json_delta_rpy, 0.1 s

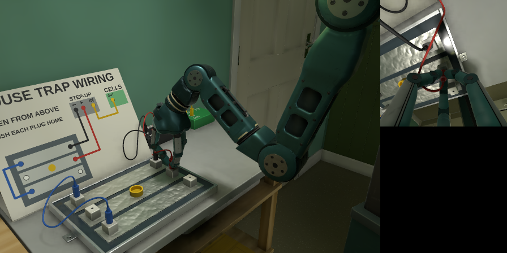R 402 187 70, 1 1 -100, -61 -79 -2, 6, tips 0 -12 152, 9 5 151, -10 6 152. Camera -305 535 510, 80 -46 -40, -50 -87 0

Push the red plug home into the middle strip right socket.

{"arm": {"position": {"x": 0.8, "y": -0.5, "z": 4.9}, "grip": 0.19}}
